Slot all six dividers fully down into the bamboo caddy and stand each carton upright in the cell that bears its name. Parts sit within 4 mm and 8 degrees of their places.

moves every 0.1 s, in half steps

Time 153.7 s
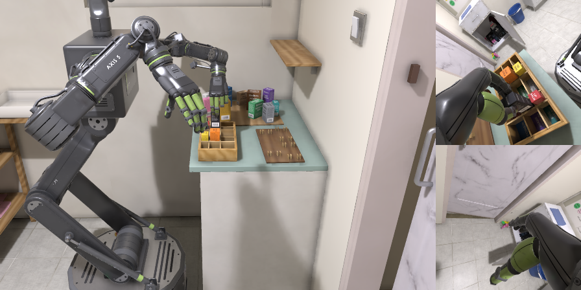C527 R480593458500600500580500440096t515488623i521606624m504606625r487607622l472604602e410586433 L496647608504600502503498600016t516470624i521438625m506438625r490460566l479461559e448598687

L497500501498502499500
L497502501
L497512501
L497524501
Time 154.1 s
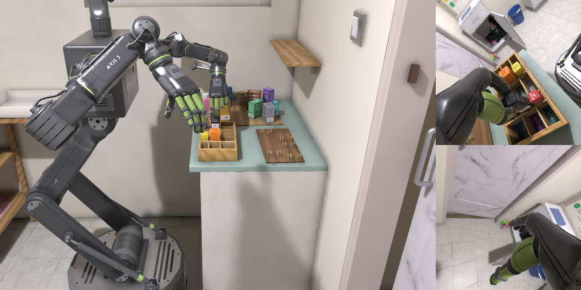C527 R480593458500600500580500441096t515488623i521606624m504606625r487607622l472604602e410586433 L496648608504600501504499600016t516470624i521438625m506438625r490460566l479461559e448599687

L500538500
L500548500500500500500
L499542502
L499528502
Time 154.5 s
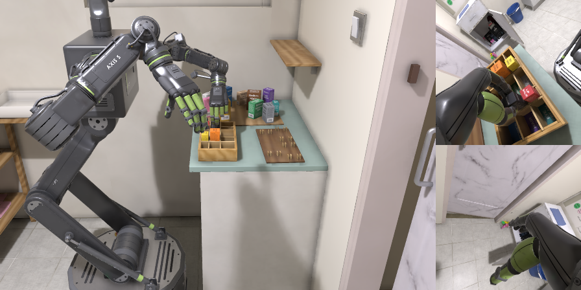C527 R480593458500600500580500441096t515488623i521606624m504606625r487607622l472604602e410586433 L496658607504600501504499600016t516470624i521438625m506438625r490460566l479461559e448603687

L499512502
L497502501
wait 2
Lt500499500i500500501m499500500
Lt501500500i500500501m500501500
Lt500502500i500498500m500498500
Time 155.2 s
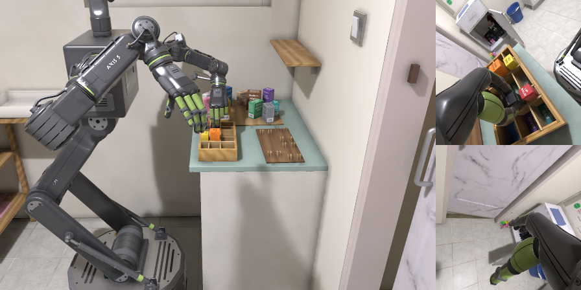C527 R480593458500600500580500441096t515488623i521606624m504606625r487607622l472604602e410586433 L496659607504600501504499600019t516471624i521437626m505438626r490460566l479461559e448603686

Lt500504500i500496499m500496500
Lt500509500i500490499m500489500
Li501492500
Lt500505500i502495501m501494500
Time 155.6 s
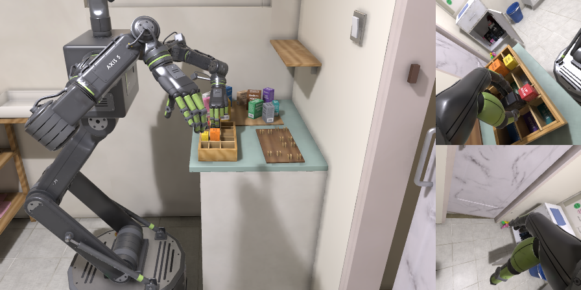C527 R480593458500600500580500441096t515488623i521606624m504606625r487607622l472604602e410586433 L496659608504600501504498600036t516479624i521428625m505427626r490460566l479461559e448603686

hold
Li502499500
hold
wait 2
L499488504500498500500
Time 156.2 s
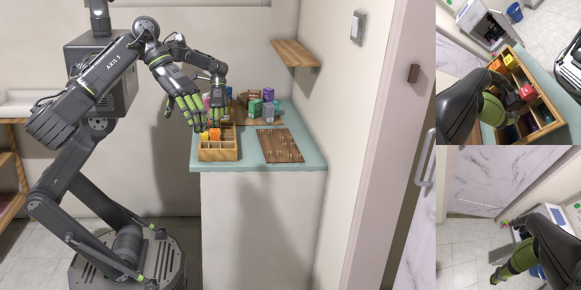C527 R480593458500600500580500441096t515488623i521606624m504606625r487607622l472604602e410586433 L496659608504600501504498600038t515480624i524427625m506427626r490460566l479461559e448603686

L498466506500496500500
L496450526499490497500e478470520
L491444558500482494500e447458539
L486452586501474492500
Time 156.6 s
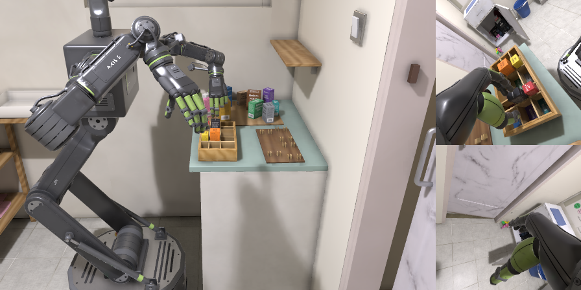C527 R481593458500600500580500441096t515488623i521606624m504606625r487607622l472604602e410585433 L495650614506600502496499600038t515480624i524427625m506427626r490460566l479461559e442598691

L483470600501472492500
L483488608501470492500
L485496609501470490500
L485498607501470490500
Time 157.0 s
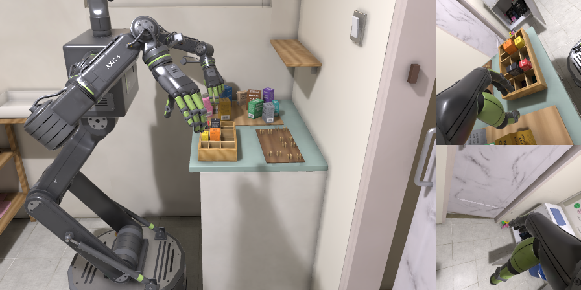C527 R480592458500600500580500441096t515488623i521606624m504606625r487607622l472604602e410585433 L492646639513599504472500596038t515480624i524427625m506427626r490460566l479461559e421590700

L487498607503470491500
L487498607503472492500
L485498609504472493500
L485498607504470493500
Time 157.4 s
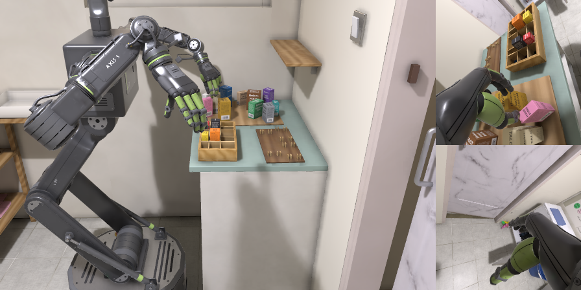C527 R480592458500600500580500440096t515488623i521606624m504606625r487607622l472604602e410585433 L490646663518598510451500587038t515480624i524427625m506427626r490460566l479461559e404581701

L488498606505470491500e445472494
L487500607505470491500e452478492
L487502607505470491500e458484492
L488514606506470494500
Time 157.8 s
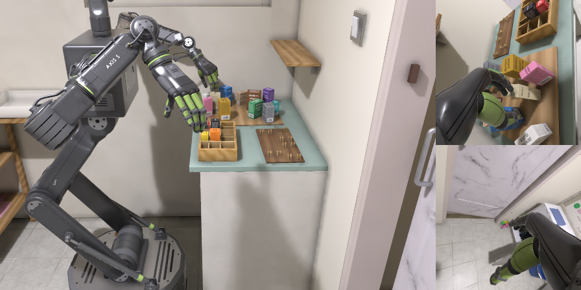C527 R480592458500600500580500441096t515488623i521606624m504606625r487607622l472604602e410586433 L487647687521596518433501574038t515480624i524427625m506427626r490460566l479461559e393575700

L490530598506470494500
L490540581506474496500
L494540555506482496500
L496530530505490497500
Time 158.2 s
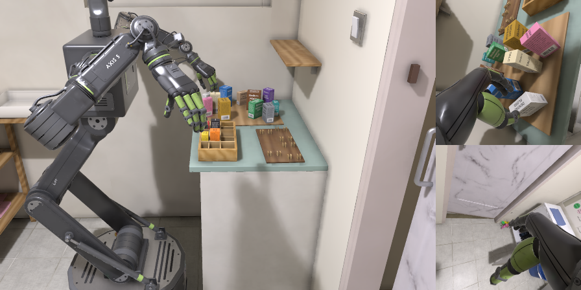C527 R480592458500600500580500441096t515488623i521606624m504606625r487607622l472604602e410586433 L485655702520595525422501562038t515480624i524427625m506427626r490460566l479461559e391575700

hold
hold
L501498498500500500500
hold
hold
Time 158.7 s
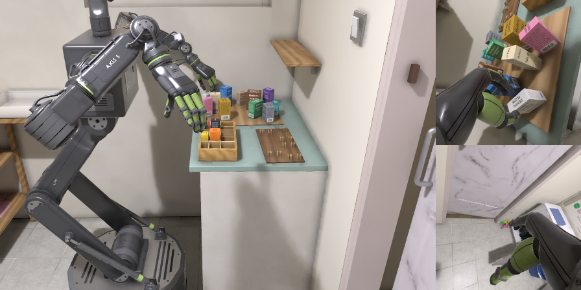C527 R480592458500600500580500441096t515488623i521606624m504606625r487607622l472604602e410586433 L485656703520595525421500561038t515480624i524427625m506427626r490460566l479461559e391575700

hold
hold
L503500497
hold
hold
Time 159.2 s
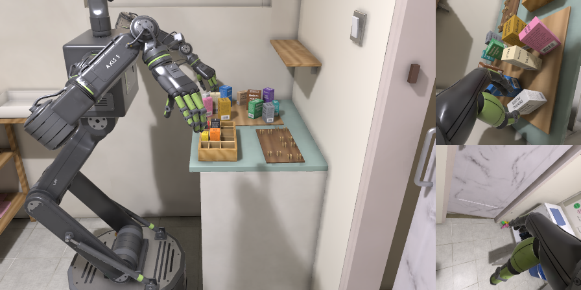C527 R480592458500600500580500441096t515488623i521606624m504606625r487607622l472604602e410586433 L486656703520595525421500561038t515480624i524427625m506427626r490460566l479461559e392575700

hold
L498510499499500502500
L497522501501502504500
L497528501
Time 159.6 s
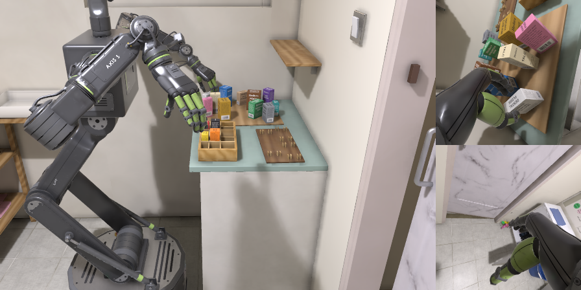C527 R480592458500600500580500441096t515488623i521606624m504606625r487607622l472604602e410586433 L485659703519595525422499562038t515480624i524427625m506427626r490460566l479461559e393576700

L500528500
L500516500
L500504500
hold
hold
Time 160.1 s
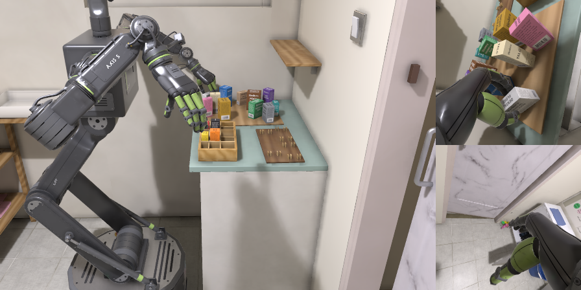C527 R480592458500600500580500440096t515488623i521606624m504606625r487607622l472604602e410586433 L485662703519595525422499562038t515480624i524427625m506427626r490460566l479461559e394577700

Lt501490500i497510500m498510500
hold
hold
Lt500496500
Lt500493499i500504499m499504498
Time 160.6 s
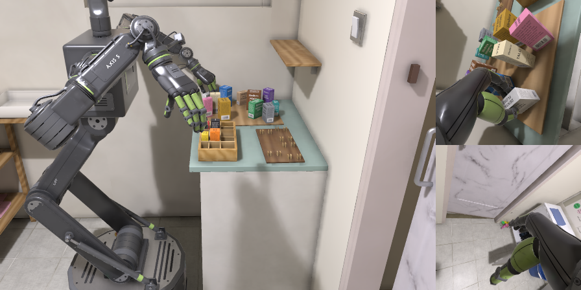C527 R480592458500600500580500440096t515488623i521606624m504606625r487607622l472604602e410586433 L485662703519595525422499562023t516473625i521435626m504435626r490460566l479461559e394577700

Lt500490499i500505499m499505498
Lt500488498i500507499m500506498
Lt500486496i499508498m501506497
Lt501484495i499509497m501507497
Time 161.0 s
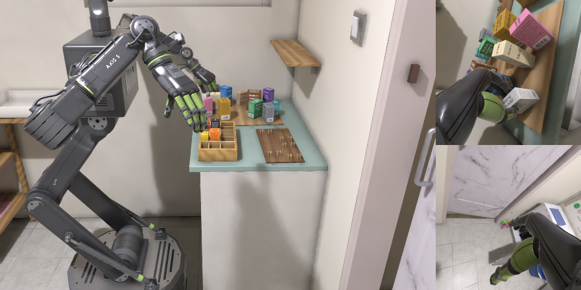C527 R480592458500600500580500441096t515488623i521606624m504606625r487607622l472604602e410586433 L485662703519595525422499562021t516472625i521436626m504436625r490460566l479461559e394577700

Lt501483494m501507497
hold
hold
L503478492
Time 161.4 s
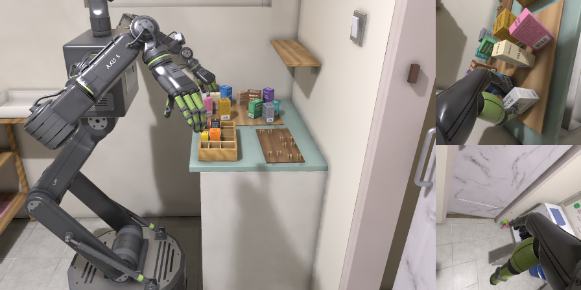C527 R480592458500600500580500440096t515488623i521606624m504606625r487607622l472604602e410586433 L485662703519595525422499562020t516471624i521436626m504436625r490460566l479461559e394577700

L505456485500498500500
L509432473
L515414461500498500500
L517404455500496500500
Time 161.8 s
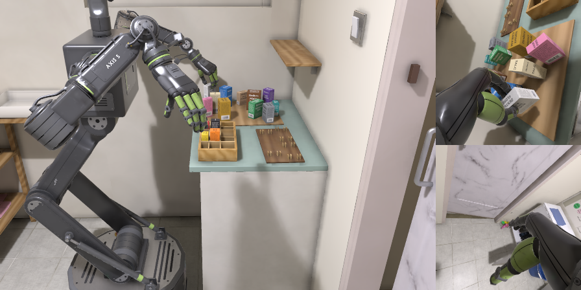C527 R480592458500600500580500440096t515488623i521606624m504606625r487607622l472604602e410586433 L487646696519595526421499561020t516471624i521436626m504436625r490460566l479461559e391573699

L516404453500496500500
L515408450500496500500
L515412444500494500500e500502500
L513420435500492500500e509510503
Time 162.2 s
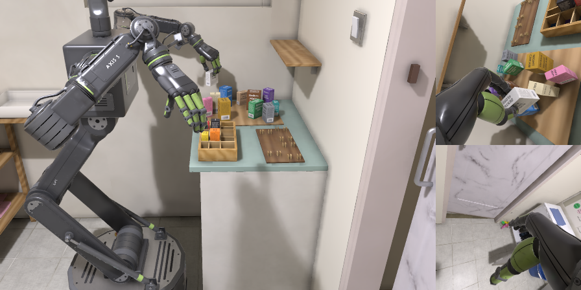C527 R480592458500600500580500440096t515488623i521606624m504606625r487607622l472604602e410586433 L490627685518595527418499557020t516471624i521436626m504436625r490460566l479461559e389571699

L512426422500490500500
L508440412500486500500
L506452407498484499500
L504464400498484499500
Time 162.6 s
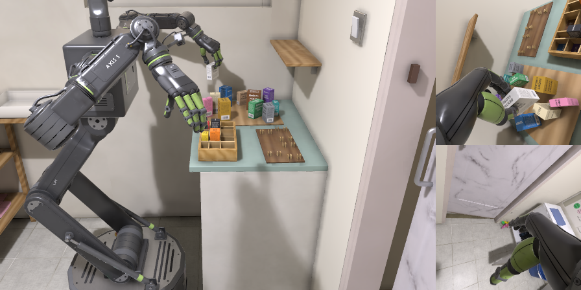C527 R480592458500600500580500440096t515488623i521606624m504606625r487607622l472604602e410586433 L492615666515595528413500549020t516471624i521436626m504436625r490460566l479461559e396575700

L503472398500482500500
L503476396500482500500
L503478398498482499500
L502478399498480499500e654548467
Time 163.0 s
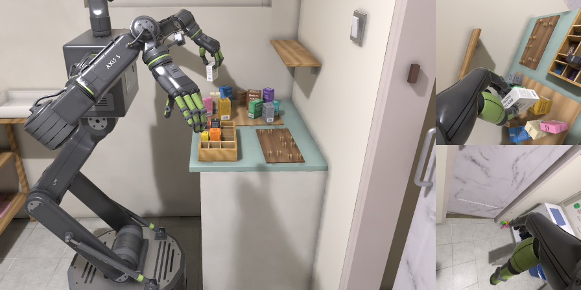C527 R480592458500600500580500440096t515488623i521606624m504606625r487607622l472604602e410586433 L492609643512595529407501537020t516471624i521436626m504436625r490460566l479461559e420586700

L501476397500480500500e665530448
L501478397500482500500e660502425
L500486394499482502500e641470419
L497502396499482502500e619450415
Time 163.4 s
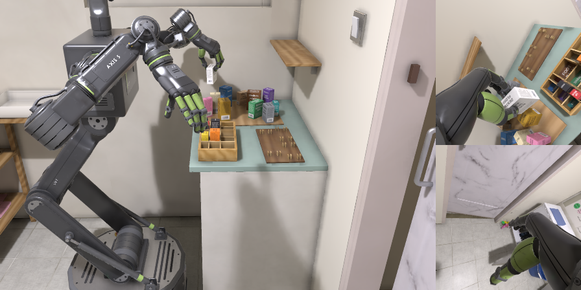C527 R480592458500600500580500440096t515488623i521606624m504606625r487607622l472604602e410585433 L492606620508595531403501524020t516471624i521436626m504436625r490460566l479461559e453587686

L494518399500482500500e599444413
L491546413500482500500e576454418
L490566429498484499500e555466430
L488586447498488499500e541480442
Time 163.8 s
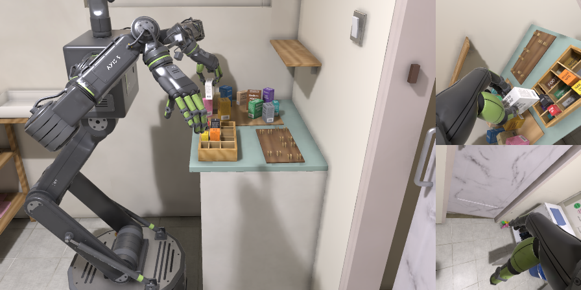C527 R480593458500600500580500440096t515488623i521606624m504606625r487607622l472604602e411586433 L490617602505595532401501512020t516471624i521436626m504436625r490460566l479461559e470578668

L486592461498492499500e532486449
L486598468497492501500e530490449
L487594470497492501500e530490443
L489576477500494500500e526492448
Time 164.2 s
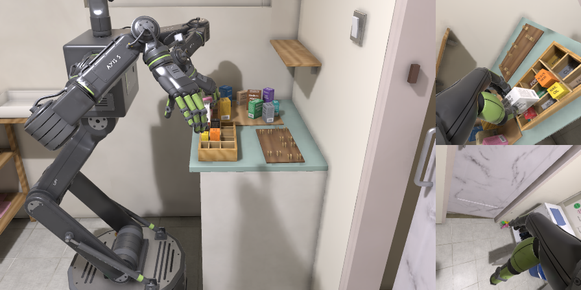C527 R480593458500600500580500440096t515488623i521606624m504606625r487607622l472604602e410585433 L487638595502595532400501506020t516471624i521435626m504436625r490460566l479461559e477575657

L491552484e518496458
L494526494500498500500e510498478
hold
hold
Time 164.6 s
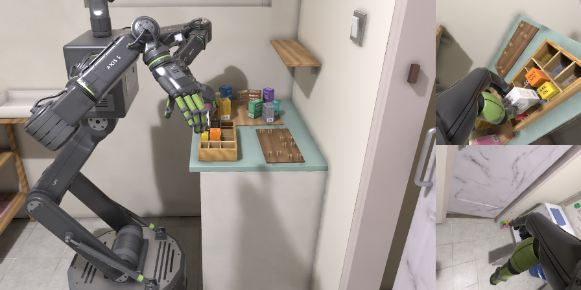C527 R480593458500600500580500441096t515488623i521606624m504606625r487607622l472604602e411586433 L487643594502595533400501505020t516471624i521435626m504436625r490460566l479461559e480574651

hold
hold
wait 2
L497498503
hold
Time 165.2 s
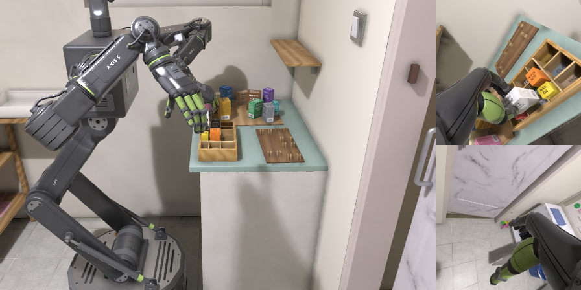C527 R480593458500600500580500440096t515488623i521606624m504606625r487607622l472604602e411586433 L486643594502595532400501505020t516471624i521435626m504436625r490460566l479461559e479574651

hold
hold
L499510504499500502500
L498522506498500506500
L496530505
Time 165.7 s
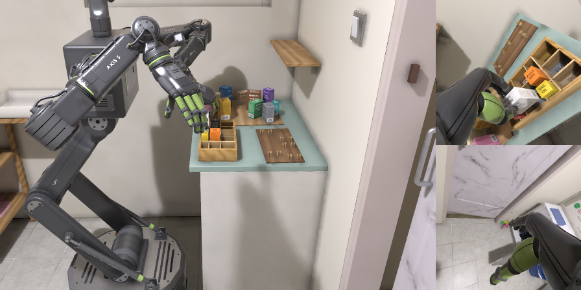C527 R480593458500600500580500441096t515488623i521606624m504606625r487607622l472604602e411586433 L486646594500595532400499505020t516471624i521435626m504436625r490460566l479461559e479576652

L497528503
L497516501
hold
L499498502
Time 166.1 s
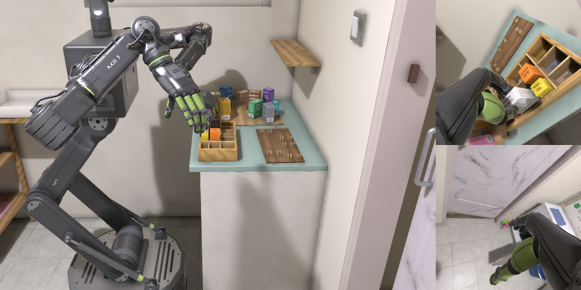C527 R480593458500600500580500441096t515488623i521606624m504606625r487607622l472604602e411586433 L486650595500595532400498505020t516471624i521435626m504436625r490460566l479461559e480579652

L499498502
L499500502
L497510501
L497524501
L499540502e504524493
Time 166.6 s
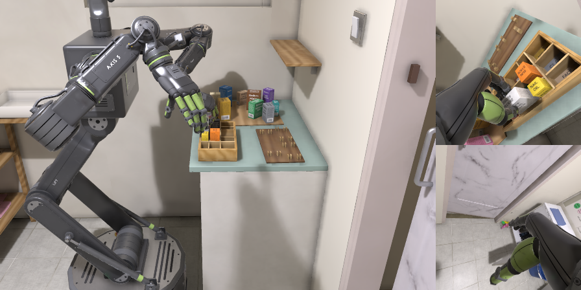C527 R480593458500600500580500441096t515488623i521606624m504606625r487607622l472604602e411586433 L486654594500595532400498505020t516471624i521435626m504436625r490460566l479461559e480581651

L499548502e503528491
L497542501e503526491
L497528503e502516494
L497512501
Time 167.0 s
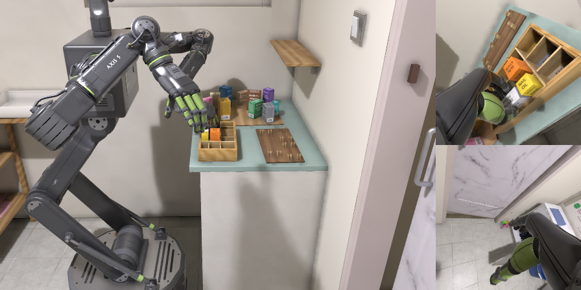C527 R480592458500600500580500441096t515488623i521606624m504606625r487607622l472604602e411585433 L486662595500595532400498505020t516471624i521436626m504436625r490460566l479461559e480586650

hold
L497500501t498498500i501501500m500501500
Lt498497500i501502500
hold
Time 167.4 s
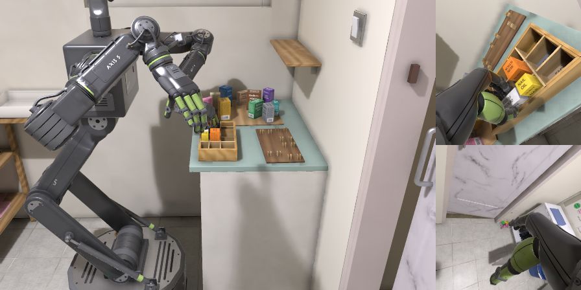C527 R480593458500600500580500441096t515488623i521606624m504606625r487607622l472604602e410585433 L486662595500595532400499505022t515473625i521435626m504435626r490460566l479461559e481586650

Lt500497500i500501500m500501500
Lt501500500i499499500m500500499
Lt501502499i499497499m500497499
Lt501504499i499495500m500495500
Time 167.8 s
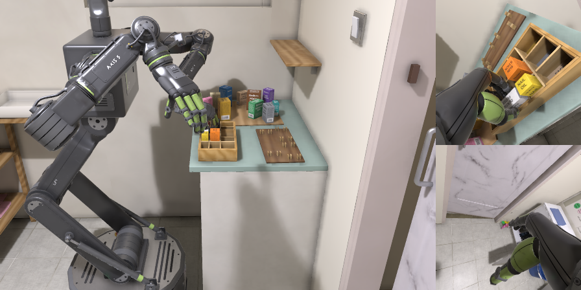C527 R480593458500600500580500440096t515488623i521606624m504606625r487607622l472604602e410585433 L486662594500595532400498505025t516474625i520434626m504434625r490460566l479461559e481586650

Lt500513499i501485500m500487500
Lt499511500i502488500m501489500
L499498502t499507500i503493500m502493500
hold
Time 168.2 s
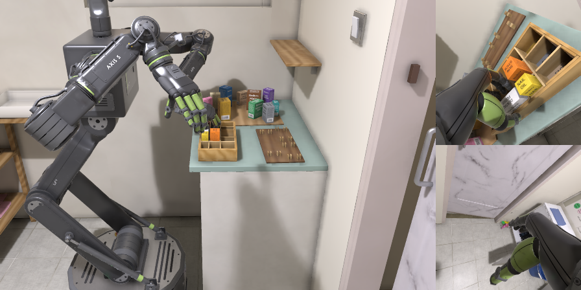C527 R480593458500600500580500441096t515488623i521606624m504606625r487607622l472604602e410585433 L486662595500595532400498505049t515485624i523421626m506422625r490460566l479461559e480586650

Lm501499500
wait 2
L499496502
L502478507498500499500
L508458513496504499500
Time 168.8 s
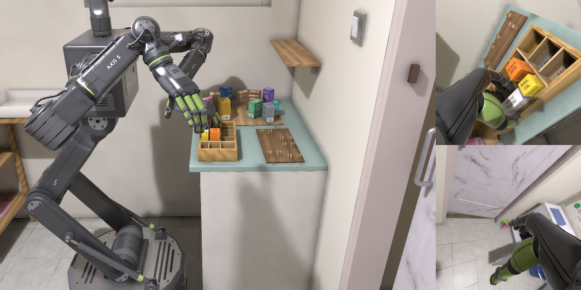C527 R480593458500600500580500441096t515488623i521606624m504606625r487607622l472604602e410585433 L487659595500595531400498505049t515486624i523421626m506421625r490460566l479461559e480585651

L525450538494512500500
L544452565492520499500
L558464585489524501500e412458624
L562482591489526503500e400474616
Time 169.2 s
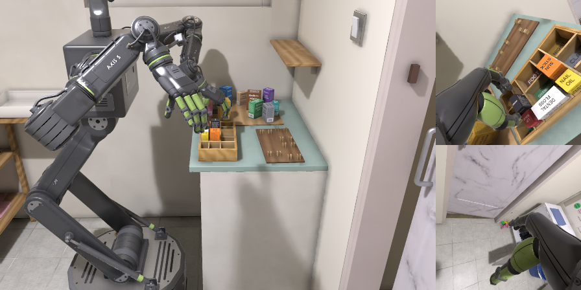C527 R480593458500600500580500441096t515488623i521606624m504606625r487607622l472604602e411585433 L498651609503597525402498520049t515486624i523421626m506421625r490460566l479461559e468576671

L564494593489526503500e400486597
L564498591489526501500e406496578
L566500592489528503500e420498557
L564502591488528504500e435510542
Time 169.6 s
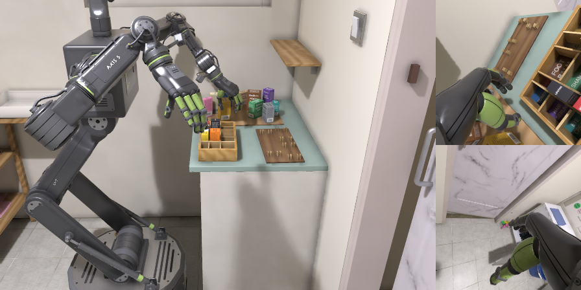C527 R480593458500600500580500441096t515488623i521606624m504606625r487607622l472604602e410586433 L510651626504598518407497537049t515486624i523421626m506421625r490460566l479461559e449574688

L565498589489526503500e455514527
L563500589491526503500e471516518
L560500586491524503500
L557498580492524504500
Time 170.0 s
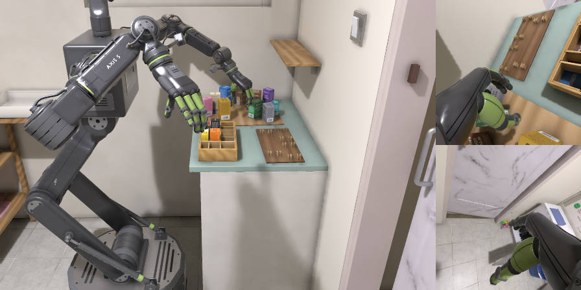C527 R480592458500600500580500441096t515488623i521606624m504606625r487607622l472604602e410586433 L526652647503600508416498555049t515486624i523421626m506421625r490460566l479461559e442577692

L558500579492524504500e517532493
L562502580492524504500
L557506576492524504500
L548504558493520502500
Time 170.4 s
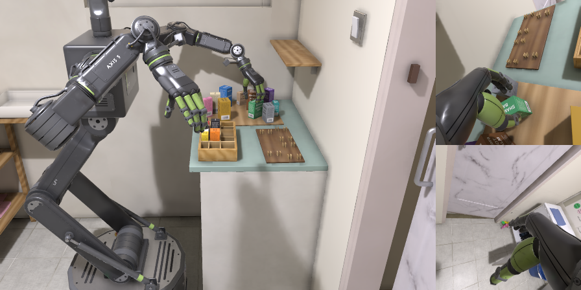C527 R480592458500600500580500441096t515488623i521606624m504606625r487607622l472604602e410586433 L539653663500600502427498568049t515486624i523421626m506421625r490460566l479461559e449584689

L532506538496512501500
L515502520
hold
hold
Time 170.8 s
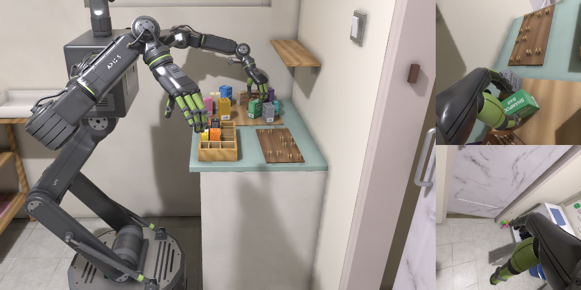C527 R480592458500600500580500441096t515488623i521606624m504606625r487607622l472604602e410586433 L542654666500600501429499571049t515486624i523421626m506421625r490460566l479461559e454587685

hold
L501508503
L503518505
L501524503
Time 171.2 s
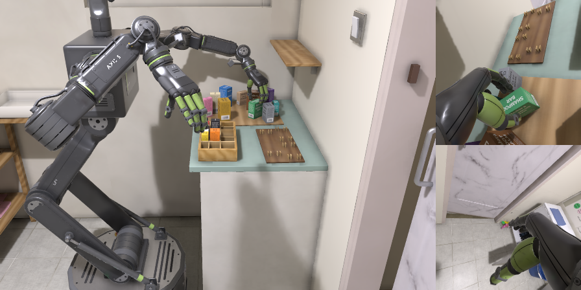C527 R480593458500600500580500441096t515488623i521606624m504606625r487607622l472604602e410586433 L542656667500600501429499571049t515486624i523421626m506421625r490460566l479461559e455588685

L500522500
L497512501
L496510501502500501500
L497510501
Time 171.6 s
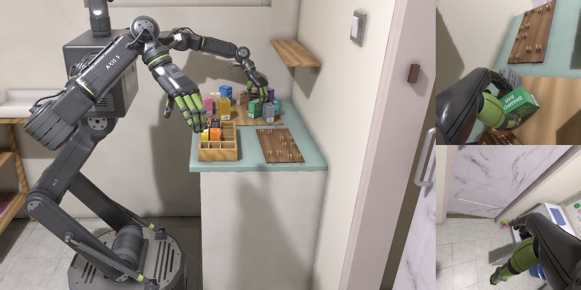C527 R480592458500600500580500441096t515488623i521606624m504606625r487607622l472604602e410586433 L543657666502600501429500570049t515486624i523421626m506422625r490460566l479461559e455590684

L497510501
L497508501
L496500501m500499501
L494490498
L495480496
